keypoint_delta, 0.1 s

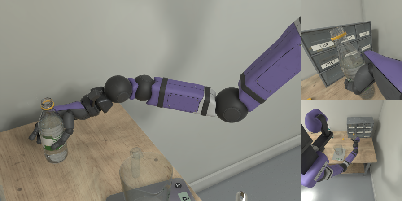R -284 591 696, -40 60 -69, -91 -15 39, 43, tips 15 23 120, 21 89 123, 4 73 123, -13 79 119, -27 82 106. Base. Camera 739, -1 56 83, 100 2 0

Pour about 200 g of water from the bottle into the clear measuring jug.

R521494489492514520517509498t503520495i500495501m500489497r500497499l500500500
